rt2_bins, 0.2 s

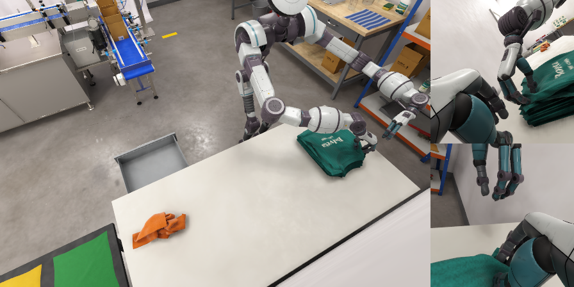R 832 150 890, 0 0 -100, 71 70 0, 18, tips 21 40 153, 30 78 154, 6 78 154. L 853 313 937, 16 -47 -87, -27 83 -49, 23, tips 22 -37 153, 30 -79 154, 6 -80 154. Base. Camera 1195 -943 2094, -54 23 -81, 44 89 -5

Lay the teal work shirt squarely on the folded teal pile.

0 128 127 141 128 128 128 214 128 128 128 128 128 128 128 128 128 128 128 128 128 128 128 207 128 128 128 128 128 128 128 128 128 128 128 128
